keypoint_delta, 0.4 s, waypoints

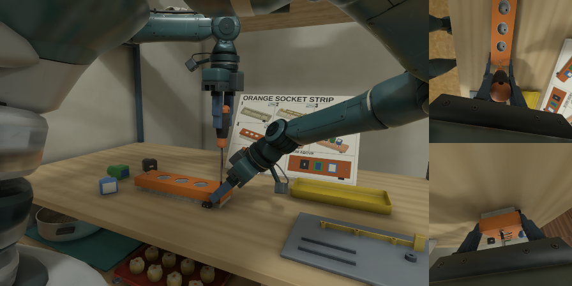R 23 250 614, -61 73 30, -45 -1 -89, 78. L 20 76 616, -2 100 1, 58 0 82, 33. Base. Camera 281, 0 20 98, 100 -1 0

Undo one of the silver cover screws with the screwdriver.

R500500500495500491505500509 L500502503462500472537500521 B500500500
